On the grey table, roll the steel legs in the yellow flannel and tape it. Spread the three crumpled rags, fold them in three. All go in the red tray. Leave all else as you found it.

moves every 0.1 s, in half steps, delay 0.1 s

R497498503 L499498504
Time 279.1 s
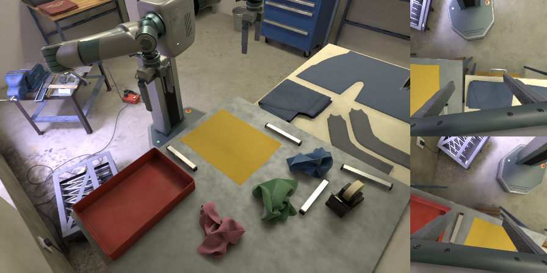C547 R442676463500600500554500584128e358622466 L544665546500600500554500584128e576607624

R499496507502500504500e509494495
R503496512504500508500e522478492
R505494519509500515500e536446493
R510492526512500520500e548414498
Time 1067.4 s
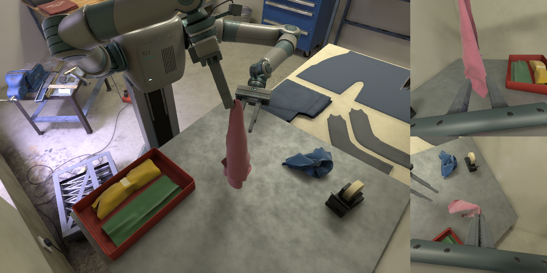C547 R507613377531590468499467406003e405578410 L522672412467530411406500535038e586655547

R497504500511528493500 L482494488497500500500
R496504502512528492500 L484494487497500500503
R496504502510528490500 L484494487
R496504502510528490500 L484494487497500500500e496508479
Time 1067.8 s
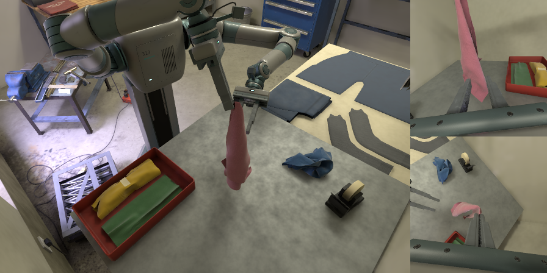C547 R507614377530590469480474405003e406578410 L519671410467529410406500535041e585658543

R497504500511528493500 L482496488496500502500e495508478
R497504500511528493500 L482496488e495510478
R497504500511528493500 L482496488
R496506502512528492500 L484494487497500500500
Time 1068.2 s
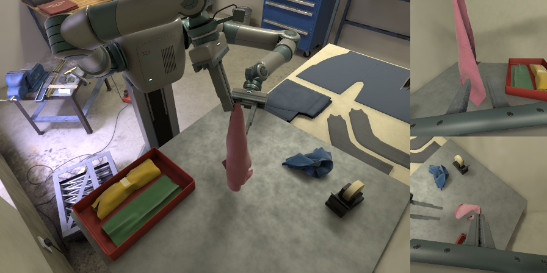C547 R507615377529591470466480408003e407578411 L517671408467527410406500535041e585659541

R496502502511524493500 L486494489
R496502502508518493500 L489496491
L491496495
hold
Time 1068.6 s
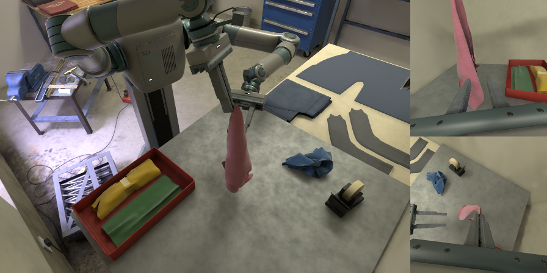C547 R507616377528591471454487412003e407578411 L515670406467526409406500535041e584661538

R497498500500502500500
hold
hold
hold
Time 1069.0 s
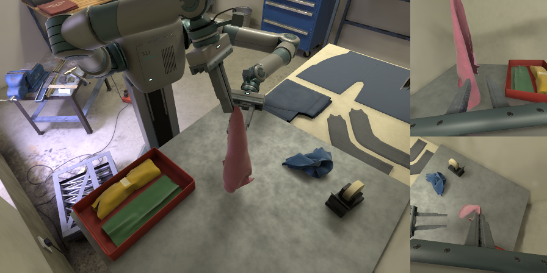C547 R507616377528591471453487413003e407578411 L515670406467526409406500535041e584661537

hold
hold
hold
hold
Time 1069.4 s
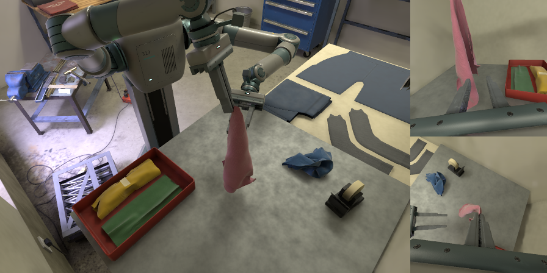C547 R507616376528591471453487413003e407578411 L515670406467526409406500535041e584661537

hold
hold
hold
hold
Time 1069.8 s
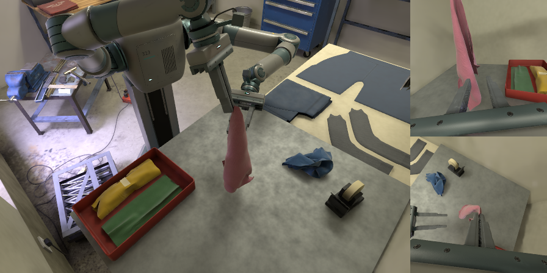C547 R507616377528591471453487413003e407578411 L515670406467526409406500535041e584661537

hold
hold
hold
hold
R496498502501504498500 L497498497
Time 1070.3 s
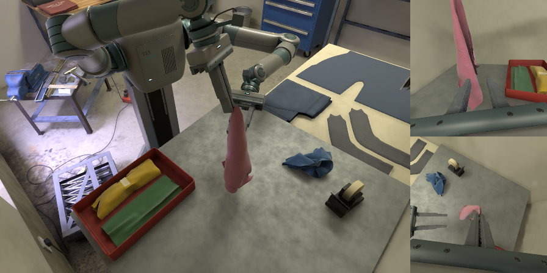C547 R507616377528591471453487413003e407578411 L515670406467526409406500535041e584661537

R496498502503508497500 L497498495499500502500
R496498502505512497500 L493496489
R497498500505516497500 L493496484
R497498500507518495500e511496506 L491496482497500500500
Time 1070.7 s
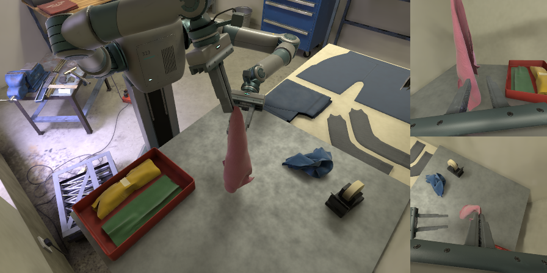C547 R507616377528592471449489415003e407578411 L515670405466525409406500535041e584661536

R499498502507520495500 L492496481497500500497
R497496503507520495500 L491496482
R497496503507520495500 L492494481
R496498502507518495500 L492494481497498500500
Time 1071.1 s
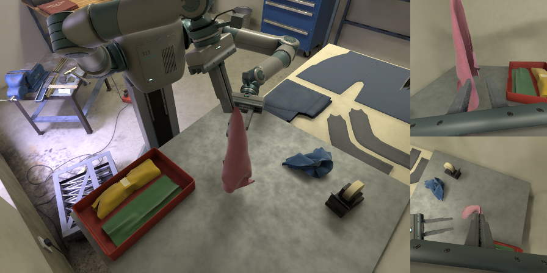C547 R507616377527592472440493420003e408577412 L514670402466524409406500535038e583663534

R497500500507518495500 L492494481
R497500500507520495500 L491496480
R497498500508520493500 L491494480497500500497
R496498502508520493500 L492496481497500500497
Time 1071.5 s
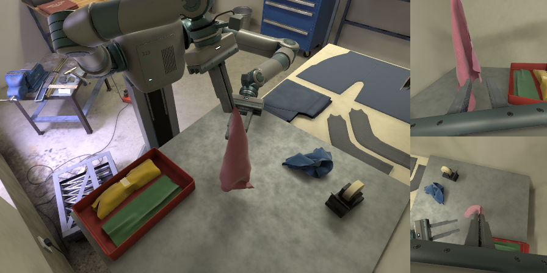C547 R508616377527592472432498427003e408577412 L513669399467523409406500534038e582664530

R496496502507520495500 L491496482
R496498502507520495500 L491496482497500500500
R497498500507518495500 L491494482
R497498500507516495500 L494496485499500502500
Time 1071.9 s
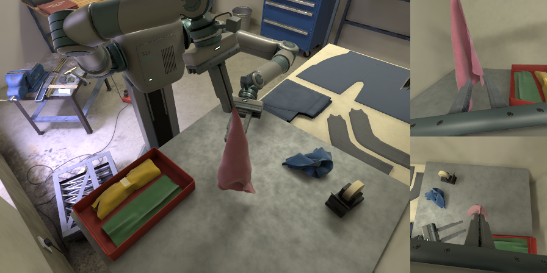C547 R507616377527593473424503435003e409576413 L511669395467522408406500534035e581665527

R497498500505512497500 L494496488499500502500e497496488
hold
R497498503500504500500
L497498500
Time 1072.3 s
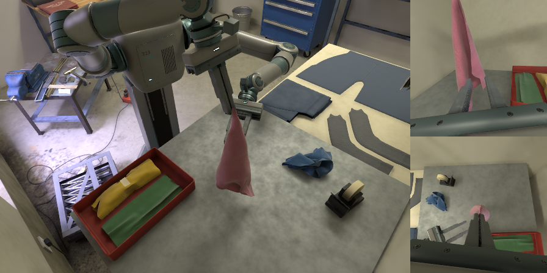C547 R507616376527593474419507442003e409576413 L511669393466521408406500534035e580665525

hold
hold
hold
hold
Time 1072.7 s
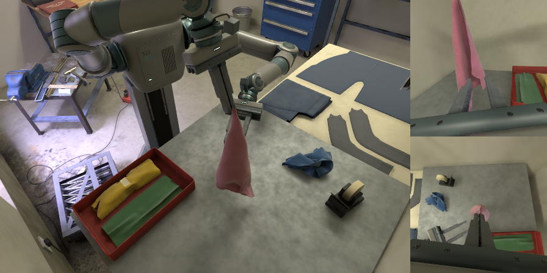C547 R507616376526593473419506442003e409576413 L511669393466521408406500534035e580665525

hold
hold
hold
hold
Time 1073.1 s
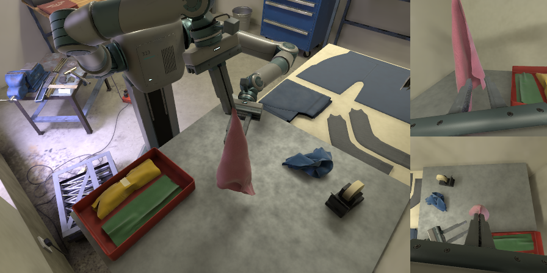C547 R507616376526593473419506442003e409576413 L511669393466521408406500534035e580665525

hold
hold
hold
hold
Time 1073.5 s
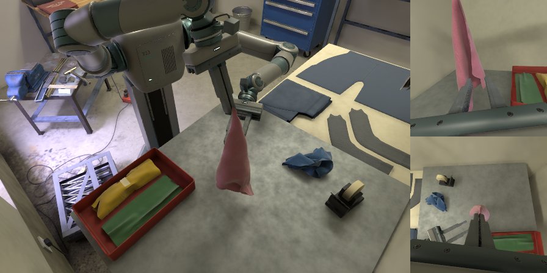C547 R507616376526593473419506442003e409576413 L511669393466521408406500534035e580665525

hold
hold
hold
hold
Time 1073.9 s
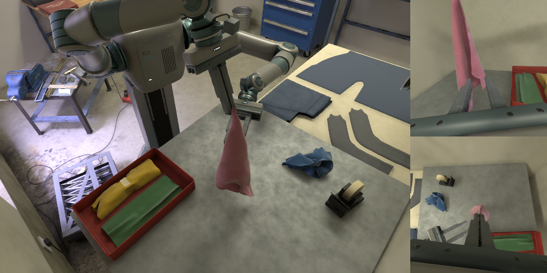C547 R507616376526593473419506442003e409576413 L511669393466521408406500534035e580665525

hold
hold
hold
hold
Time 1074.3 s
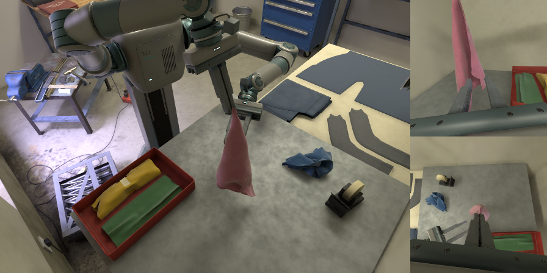C547 R507616376526593473419506442003e409576413 L511669393466521408406500534035e580665525

hold
L493500492500500500505
L491502482
L488506470
L487508462
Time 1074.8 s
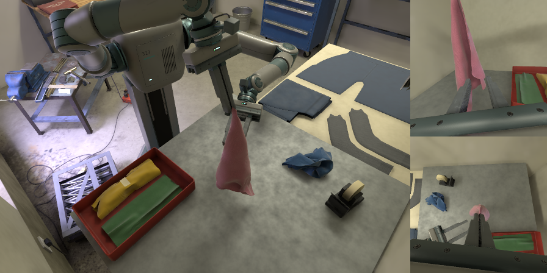C547 R507616377526593473419506442003e409576413 L510669391466521408406500534040e580665524

L485510457
L484510456
L484508459
L486508463
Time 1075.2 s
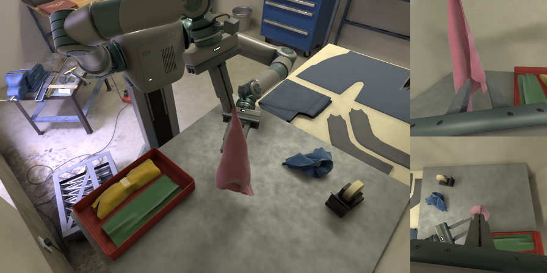C547 R507616376526593473419506442003e409576413 L508671384466521408406499534040e577667517

L489506468
L492504475
L493502484
L495500491
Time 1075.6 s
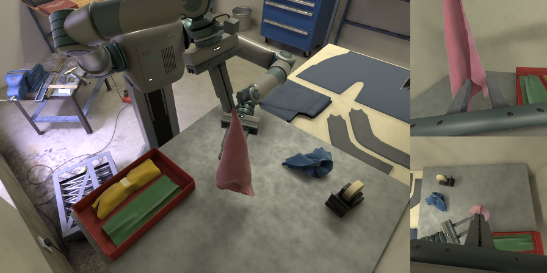C547 R507616376526593473419506442003e409576413 L507672378466521408406499534040e574668512

L497500495e499494494
hold
hold
L499498502500500500491
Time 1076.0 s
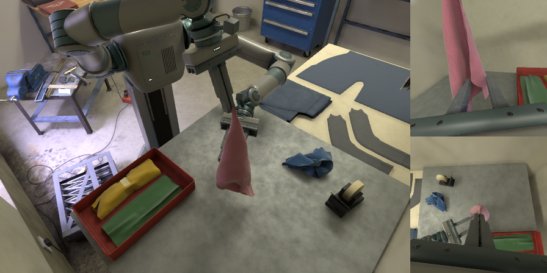C547 R507616376526593473419506442003e409576413 L506672377466521408406500534040e574668511

hold
hold
hold
L496498502500500500490
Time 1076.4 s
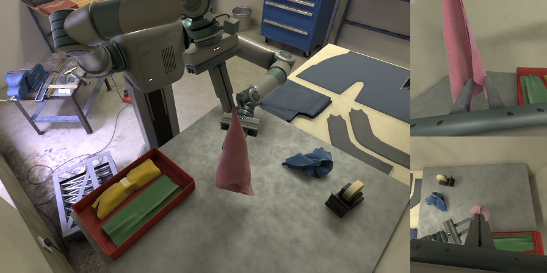C547 R507616376526593473419506442003e409576413 L506672377466521408406500534031e574668511

hold
L496498502500500500490
hold
hold
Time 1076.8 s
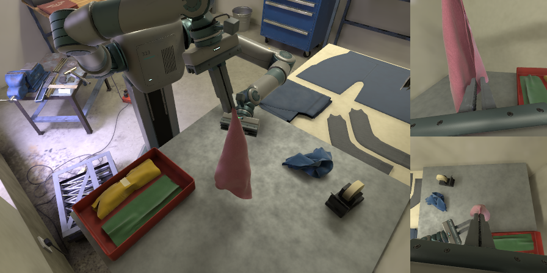C547 R507616376526593473419506442003e409576413 L506672377466521408406499534011e574668511

hold
hold
hold
hold
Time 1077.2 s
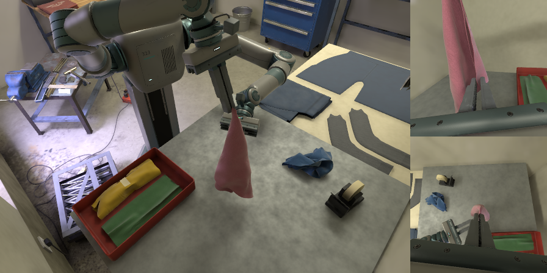C547 R507616376526593473419506442003e409576413 L506672377466521408406499534011e574668511

hold
hold
hold
hold
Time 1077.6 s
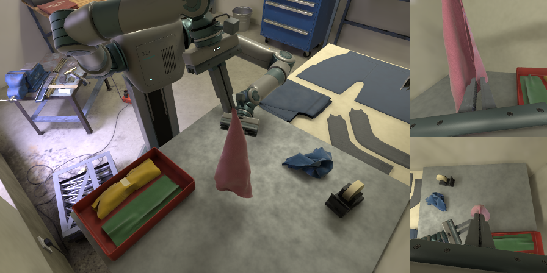C547 R507616376526593473419506442003e409576413 L506672377466521408406499534011e574668511

hold
hold
hold
hold
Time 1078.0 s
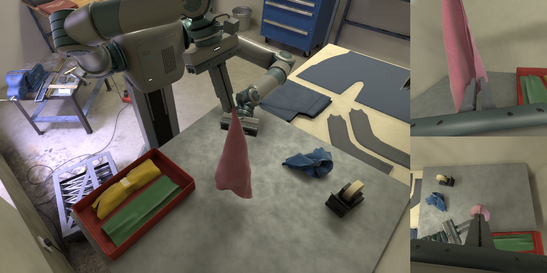C547 R507616376526593473419506442003e409576413 L506672377466521408406499534011e574668511

hold
hold
hold
hold
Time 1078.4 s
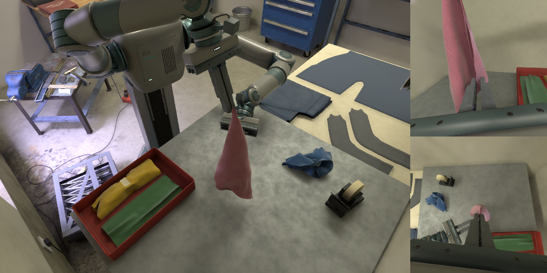C547 R507616376526593473419506442003e409576413 L506672377466521408406499534011e574668511

hold
hold
hold
hold
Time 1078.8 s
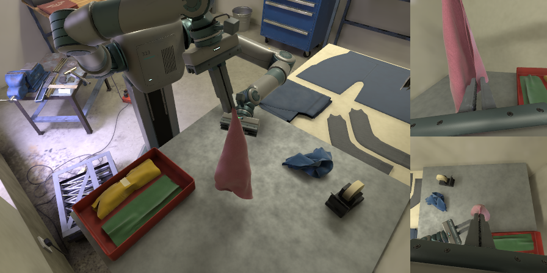C547 R507616376526593473419506442003e409576413 L506672377466521408406499534011e574668511

hold
hold
hold
hold
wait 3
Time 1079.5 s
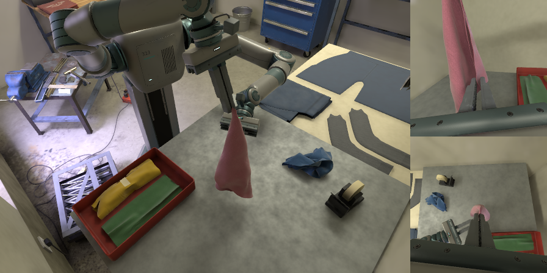C547 R507616376526593473419506442003e409576413 L506672377466521408406499534011e574668511

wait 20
L499498502500500500495
L499498502500500500495
hold
hold
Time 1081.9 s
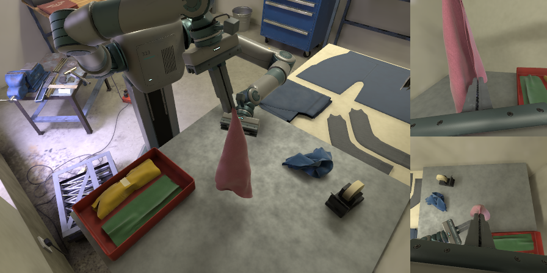C547 R507616376526593473419506442003e409576413 L506672377466521408406499534002e574668511

hold
hold
hold
hold
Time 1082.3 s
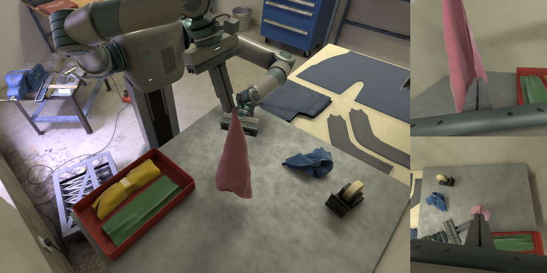C547 R507616376526593473419506442003e409576413 L506672377466521408406499534002e574668511

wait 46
R496498502501502498500 L501496506501500496500
R494498501503506497500 L505494509504500495500
R491496498504510495500 L512492514506502492500
R490496497504514495500 L516490518509502489500
R490496497504516495500 L519488521510502488500
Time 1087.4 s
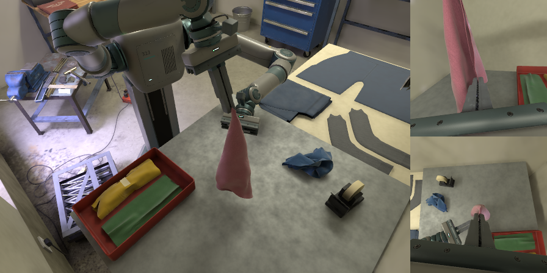C547 R507616376527593474417508444003e409576413 L507672378467523409406501535002e575665511

R490496497504516495500 L520488523511502486500
R489496494502518494500 L522488523511502486500
R489496494503518493500 L522486523511502486500e513422516
R489496494503518493500 L522486523511502486500
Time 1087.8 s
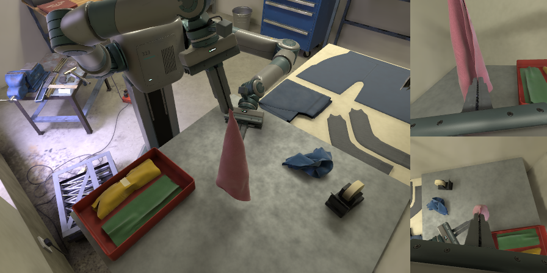C547 R506616375527593473413511452003e407576413 L511670381468531410407506536002e578654514

R491496495505516494500 L522486523513502487500
R492498494504516495500 L522486523513502487500
R494500495504516495500 L522486523513502487500
R494500495505518494500 L524484524511502486500
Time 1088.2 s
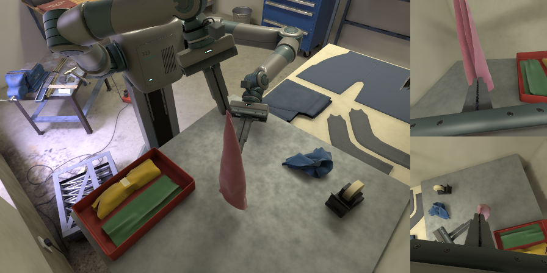C547 R505616374528592473409516461003e406575412 L515668385469539413408511537002e579642517

R494500495505518494500 L524482524511502486500e499430514
R494500495506520492500 L526482526513502484500e497434513
R495502493506522492500 L526480526514502486500
R495504493506522492500 L527480524515502484500
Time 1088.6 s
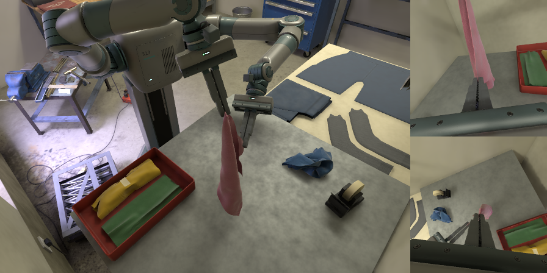C547 R504616373528592473406520471003e405575412 L520666389472546416409516539002e580631520

R497506495505522494500 L527480524515502484500
R497506495505522494500 L525480523514502483500
R498506493506522492500 L527478524513502484500
R499506494506522492500 L527478524513502484500
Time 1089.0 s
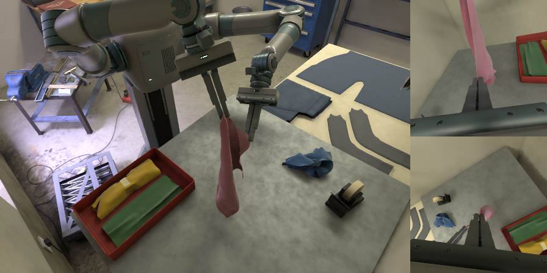C547 R504617372528592472404524484003e404575412 L525663392475556421411521542002e579623522

R499506494506522492500 L527476524514502486500
R498508496506522492500 L525478523515504484500
R498508496506522492500 L524476522514502483500
R498510496506522492500 L524476522513502484500
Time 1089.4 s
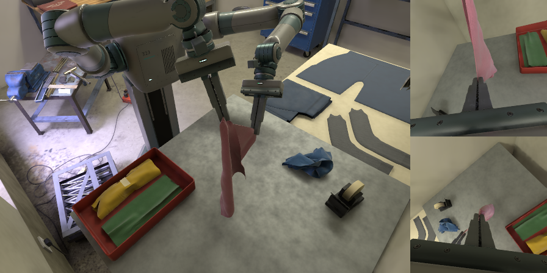C547 R504619370529592472404530499003e404576411 L530659396480564426415525545002e578616524

R498510496506522492500 L521474522513502484500e489464501
R498510499506520492500 L522474520513502484500
R498510499506518492500 L522472520513502484500
R500510500506518492500 L521472519513502484500
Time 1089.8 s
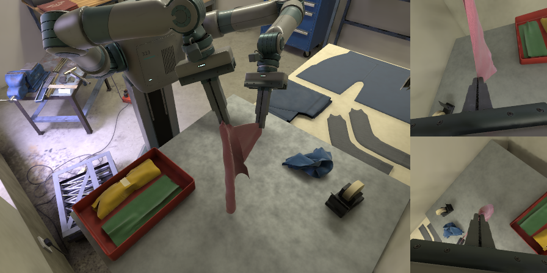C547 R504621370529591472407534512003e403576411 L534655400485571431418530548002e576610525

R500510500508518493500 L519474521514502486500
R500512500508518493500 L519472518513502484500
R499512502508518493500e506502499 L518474519513502487500
R500514503508518493500 L516472518511502486500
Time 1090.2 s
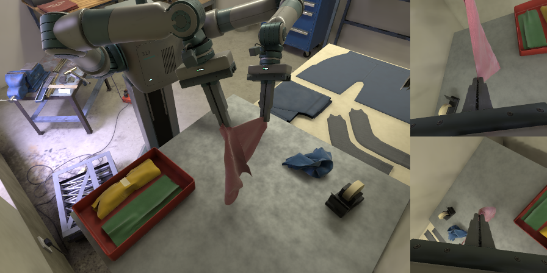C547 R505623369530591472409536522003e403577411 L538651402490576436421533551002e575606525

R500512503508520493500 L515472517513502484500
R502512504506520492500 L513474516513502484500
R500514503506520492500 L514474514513502484500
R500514503508518493500 L514476514511502486500
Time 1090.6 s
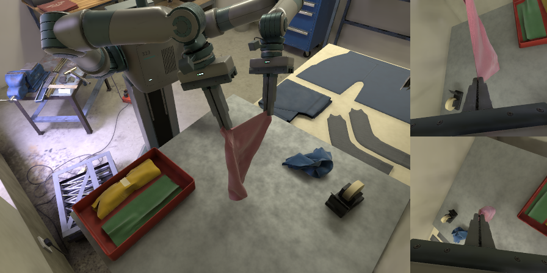C547 R505625370531591473414539533003e403576411 L541647405496581441424536554002e572601524

R503514503508516493500 L513474516511502486500
R505516504508516493500 L512474514511502486500
R505516504508516493500 L512474514513500487500
R503516505508516493500 L511474512513500487500
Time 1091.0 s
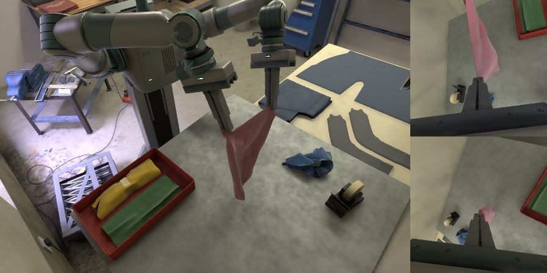C547 R506628370532591474420540544003e403577410 L543643407502585447428538558002e569596522

R503516505507516495500 L511474512511500486500
R505516507507516495500 L510476510511502486500
R505518507507516495500 L512476510511502486500
R508516506508516493500 L511476509511502486500
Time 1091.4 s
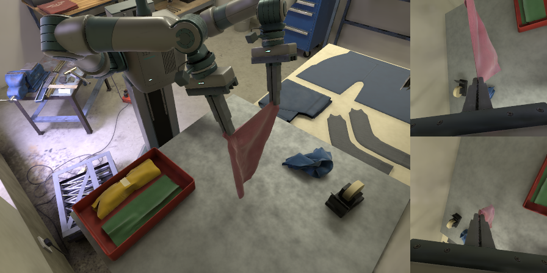C547 R507631371532591475426541553003e403578410 L546639409509588453432539561002e566592520

R506516505508516493500 L511478509510502488500
R505514504507512495500 L507480508509502489500
R503512505504510495500 L505484507508500491500
L502488507
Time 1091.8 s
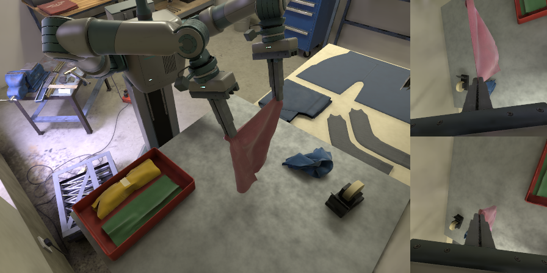C547 R509634371533591476431541560003e404578409 L547636409514589457435540564002e564590518

L499494504503500497500
L500496503
hold
L499498502
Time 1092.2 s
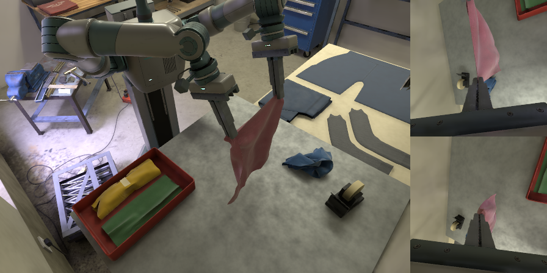C547 R509635371534591476433541562003e403578409 L548635410516590459436541565002e562589518

hold
hold
hold
hold
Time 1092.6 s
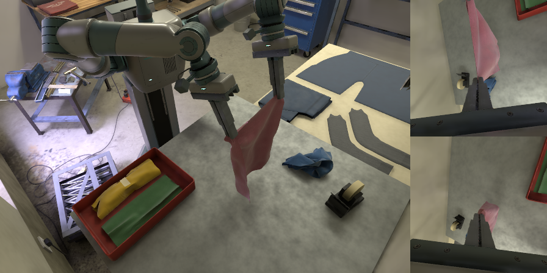C547 R509635371534591476433541562003e403579409 L548635410516590460436541565002e562589518

hold
hold
hold
hold
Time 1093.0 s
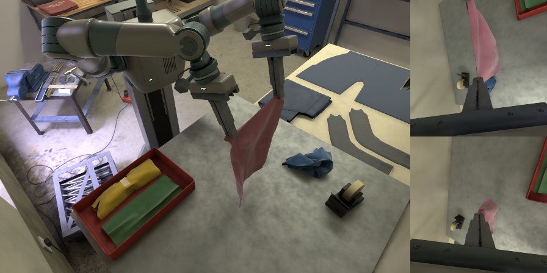C547 R509635371534591476433541562003e403579409 L548635410516590460436541565002e562589518

hold
hold
hold
hold
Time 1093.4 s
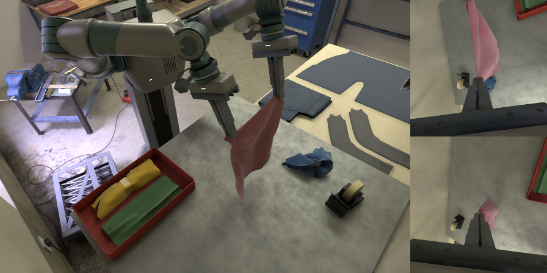C547 R509635371534591476433541562003e403579409 L548635410516590460436541565002e562589518

hold
hold
hold
hold
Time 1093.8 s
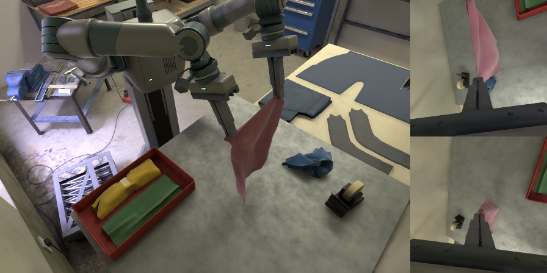C547 R509635371534591476433541562003e403579409 L548635410516590460436541565002e562589518

hold
hold
hold
hold
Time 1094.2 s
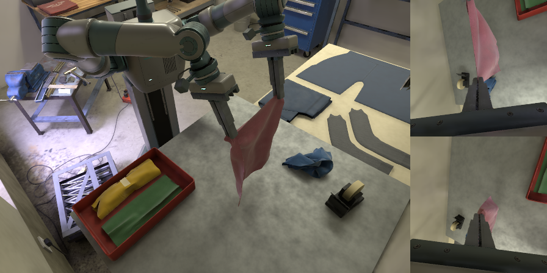C547 R509635371534591476433541562003e403579409 L548635410516590460436541565002e562589518

hold
hold
hold
hold
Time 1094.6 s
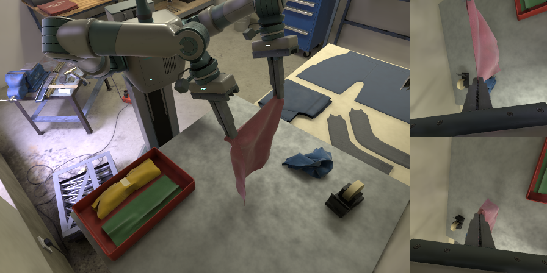C547 R509635371534591476433541562003e403579409 L548635410516590460436541565002e562589518

hold
hold
hold
hold
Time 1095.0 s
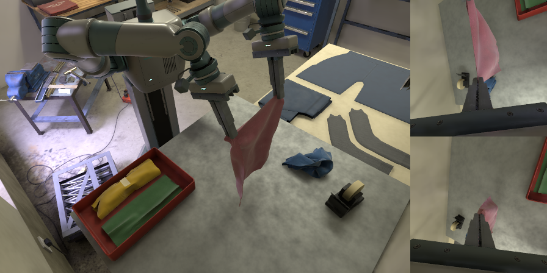C547 R509635371534591476433541562003e403579409 L548635410516590460436541565002e562589518

hold
hold
hold
hold
